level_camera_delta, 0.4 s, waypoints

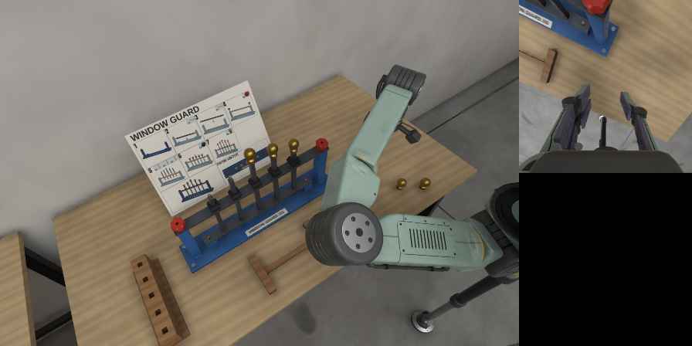R 241 671 544, -8 100 5, 55 0 84, 50. Base. Camera 874, -8 80 60, 100 9 0

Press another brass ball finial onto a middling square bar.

R618594521496492493500 B500500500
